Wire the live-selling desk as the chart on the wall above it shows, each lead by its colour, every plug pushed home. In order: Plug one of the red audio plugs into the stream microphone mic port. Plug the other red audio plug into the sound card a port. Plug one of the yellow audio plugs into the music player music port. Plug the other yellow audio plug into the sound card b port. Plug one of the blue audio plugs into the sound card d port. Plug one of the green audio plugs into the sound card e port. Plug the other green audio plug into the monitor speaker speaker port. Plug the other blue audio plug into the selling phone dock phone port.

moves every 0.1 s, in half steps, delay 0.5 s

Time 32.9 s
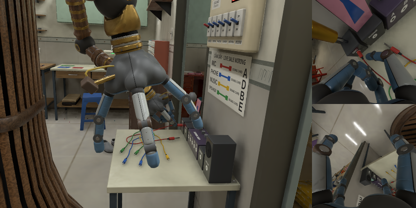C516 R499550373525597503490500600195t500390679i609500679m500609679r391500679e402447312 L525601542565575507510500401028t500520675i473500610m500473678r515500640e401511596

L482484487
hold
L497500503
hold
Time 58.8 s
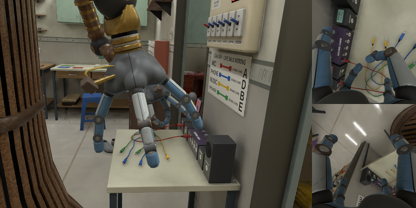C516 R499550373525597503490500600195t500390679i609500679m500609679r391500679e402448312 L513587489538590479451500413021t500520663i630500670m500479664r367500668e425513588

L501498496499534502500r495500496
L501498496499534502500r497500497
L502498494499534502500
L502498494499534502500
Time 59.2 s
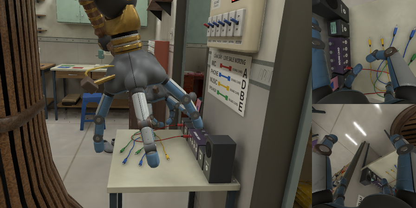C516 R499550373525597503490500600195t500390679i609500679m500609679r391500679e402448312 L514587488531590470430500429022t500521664i646500658m500479663r360500663e434507594

L501498496498534499500r499500499
L501498496498534499500e560456504
L501498496499530502500
L503498497499522502500
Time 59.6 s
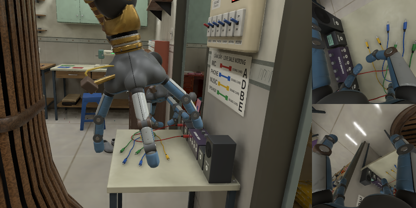C516 R499550373525597503490500600195t500390679i609500679m500609679r391500679e402448312 L515587486521590462412500453022t500521662i646500658m500479663r355500658e447498599

L500498497499514502500
hold
hold
hold
